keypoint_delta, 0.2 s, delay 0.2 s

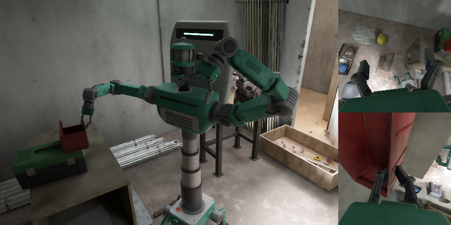R -590 731 1401, -23 89 -40, 90 35 26, 4. L 60 336 858, -64 67 -37, -68 -28 68, 116. Base. Camera 1007, -3 43 90, 100 6 0

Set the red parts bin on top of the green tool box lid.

R502499500463486488535514509 L501500500499500500499500500 B500500500
